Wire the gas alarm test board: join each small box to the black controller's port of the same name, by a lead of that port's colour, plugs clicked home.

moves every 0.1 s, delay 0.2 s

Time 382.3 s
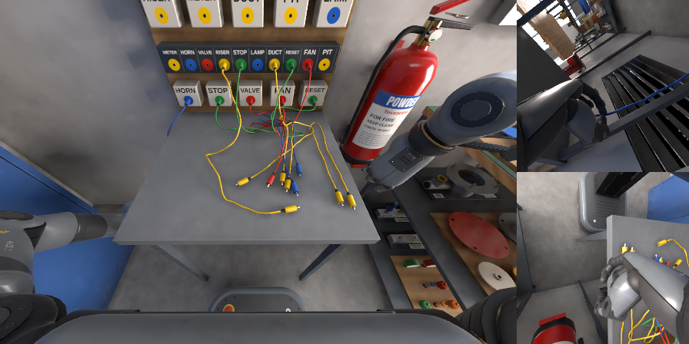C550 R577582315530572563437564457006t517530608i525563609m506544575r487540567e622524227 L414657366510514599401503510000t518462608i524447609m506455564r486458557e386576270 E500550

L483494496
L482492497
L483491497
L484490496
L485489496
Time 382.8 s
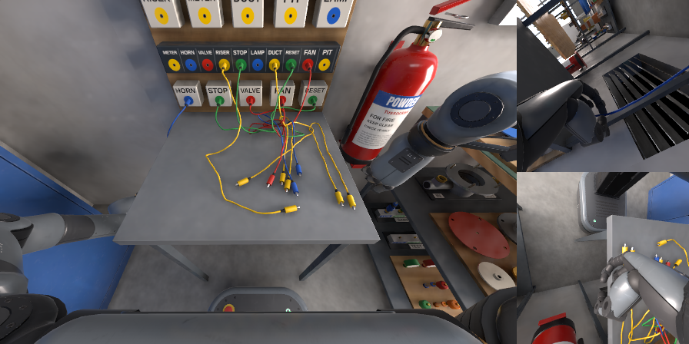C550 R577582315530572563437564457006t517530608i525563609m506544575r487540567e622524227 L405653365510514599401503510000t518462608i524447609m506455564r486457556e384574268 E500550

L487490496
L488490497
L492493498
L496497500
hold
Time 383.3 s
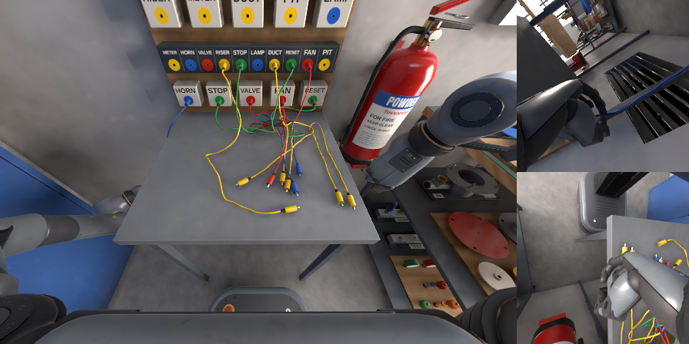C550 R577582315530572563437564457006t517530608i525563609m506544575r487540567e622524227 L398648363510513599401503510000t518462608i524447609m506455564r486457556e381570265 E500550

L500500500
hold
hold
R500496500 L500496500e500496502
R500491500e500492500 L500491500e501489502
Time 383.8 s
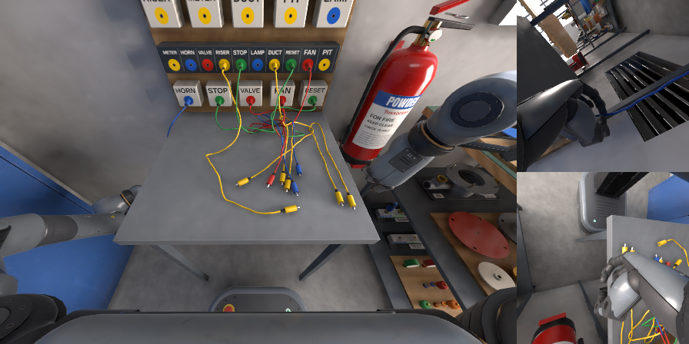C550 R577582315530572563437564457006t517530608i525563609m506544575r487540567e622524227 L397648363510513599401503510000t518462608i524447609m506455564r486457556e381570265 E500550

R500484500e500485500 L500484500e501483502
R500479500e500481500 L501479499e499479500
R500476500e500480500 L501475500e498476498
R500476499e500480500 L500476500e499477499
R500478500e500479500 L499478500e500478500
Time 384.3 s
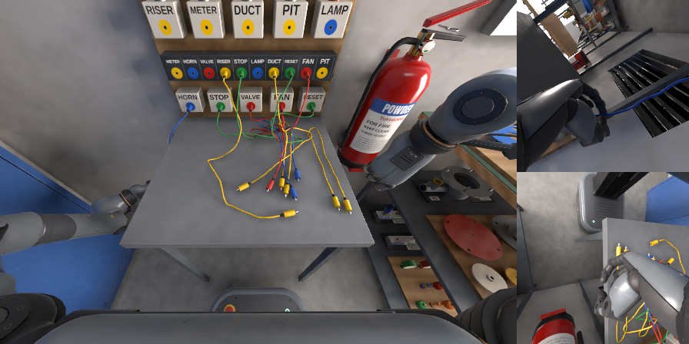C550 R577580315530572563437564457006t517530608i525563609m506544575r487540567e622524227 L398646363510513599401503510000t518462608i524447609m506455564r486458556e381568265 E500550

R500479500e500479500 L500479500e500479500
R500480500e500480500 L500479500e500480500
R500480500e500480500 L500480500e500480500
R500482500e500480500 L500481500e501482500
R500481500e500479500 L500481500e500481500
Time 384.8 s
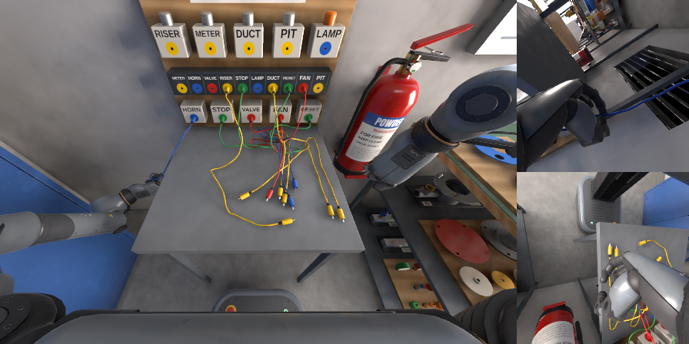C550 R577580315530572563437564457006t517530608i525563609m506544575r487540567e622524227 L397646363510513599401503510000t518462608i524447609m506455564r486458556e381568265 E500550

R500479500e500480500 L500479500e500479500
R500479500e500480500 L500479500e500479500
R500480500e500480500 L500481500e500481500
R500481500e500480500 L500481500e500481500
R500484500e500481500 L500484500e501483501
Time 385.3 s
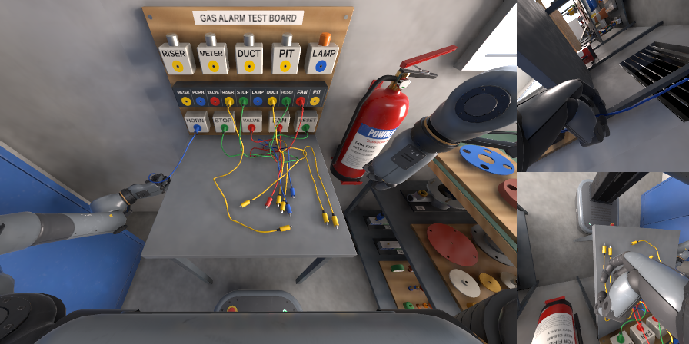C550 R577580315530572563437564457006t517530608i525563609m506544575r487540567e622524227 L397646363510513599401503510000t518462608i524447609m506455564r486458556e381568265 E500550

R500489500e500483500 L500489500e503488502
Re501491500 L500495500
hold
hold
hold
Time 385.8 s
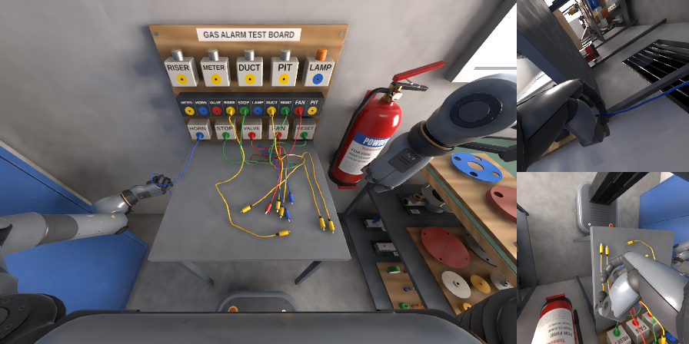C550 R577582315530572563437564457006t517530608i525563609m506544575r487540567e622524227 L397648363510514599401503510000t518462608i524447609m506455564r486458556e381570266 E500550

hold
hold
hold
hold
hold
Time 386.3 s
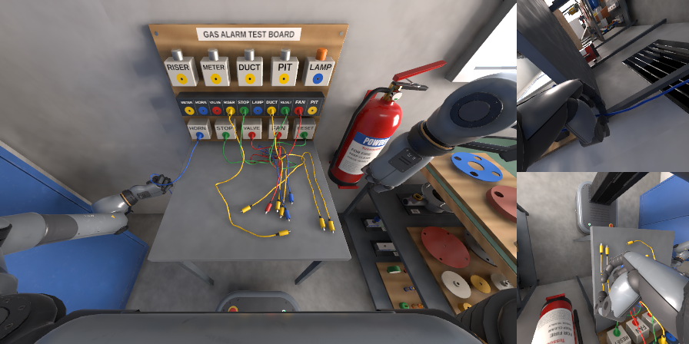C550 R577582315530572563437564457006t517530608i525563609m506544575r487540567e622524227 L397648363510513599401503510000t518462608i524447609m506455564r486458556e381569266 E500550

hold
hold
hold
hold
hold
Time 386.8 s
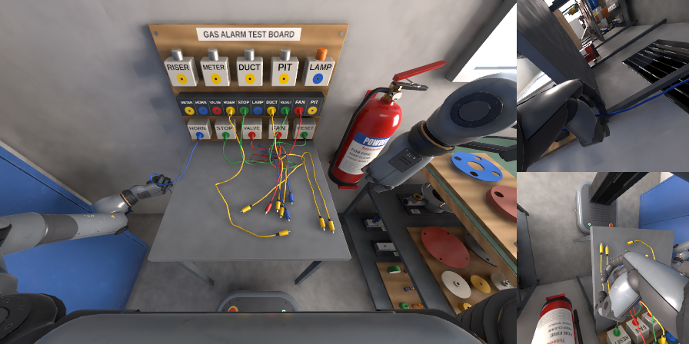C550 R577582315530572563437564457006t517530608i525563609m506544575r487540567e622524227 L397648363510513599401503510000t518462608i524447609m506455564r486458556e381569266 E500550

hold
L500492496498502497500
L499484492497503494500
L499481490498503494500
L499480489498504494500
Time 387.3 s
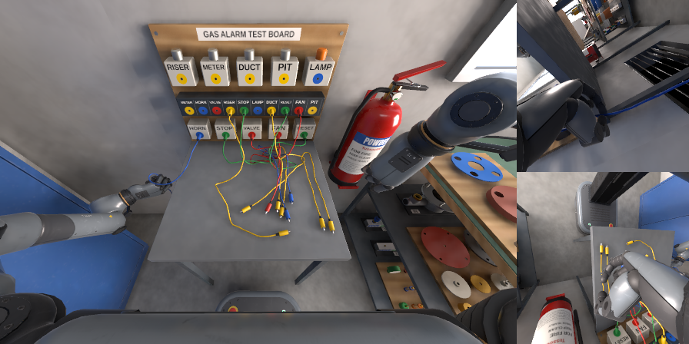C550 R577582315530572563437564457006t517530608i525563609m506544575r487540567e622524227 L397645361513515598401508512000t518462608i524447609m506455564r486458556e380567264 E500550

L498479489498504494500
L498478489497504494500
L498476488497504494500
L499475488498504494500
L499475487498504494500
